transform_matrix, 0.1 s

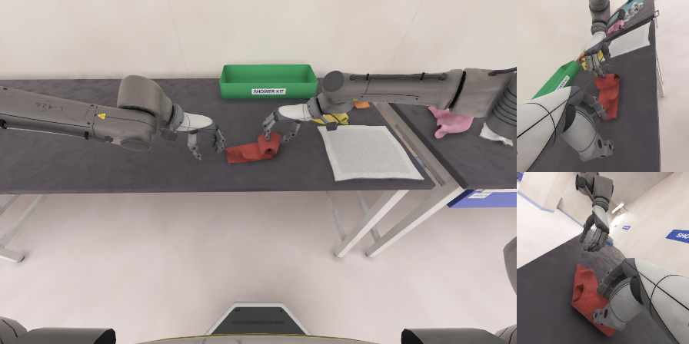R 659 -58 53, 5 33 -94, 14 93 34, 30, tips 15 28 134, 25 74 136, 6 74 136, -12 74 132. L 569 150 73, 0 -1 -100, -67 74 0, 40, tips 14 -23 134, 25 -79 135, 6 -79 135, -11 -79 132. Base. Head 0 49. Camera 134 0 482, 66 0 -75, 0 -100 0
right matrix: -0.988 0.144 0.051 0.659 0.153 0.931 0.332 -0.058 0.000 0.335 -0.942 0.053; gripper: 0.030; thumb: 0.015 0.028 0.134; index: 0.025 0.074 0.136; middle: 0.006 0.074 0.136; ring: -0.012 0.074 0.132
left matrix: -0.741 -0.671 -0.002 0.569 -0.671 0.741 -0.005 0.150 0.005 -0.003 -1.000 0.073; gripper: 0.040; thumb: 0.014 -0.023 0.134; index: 0.025 -0.079 0.135; middle: 0.006 -0.079 0.135; ring: -0.011 -0.079 0.132
base: 0.000 0.000 0.000
head: 0.001 0.850

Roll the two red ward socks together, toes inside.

right matrix: -0.986 0.156 0.058 0.659 0.166 0.927 0.336 -0.058 -0.001 0.341 -0.940 0.037; thumb: 0.014 0.028 0.134; ring: -0.012 0.075 0.132
left matrix: -0.741 -0.671 -0.002 0.569 -0.671 0.741 -0.006 0.150 0.005 -0.003 -1.000 0.073; thumb: 0.014 -0.022 0.134; ring: -0.011 -0.080 0.132
head: 0.002 0.849
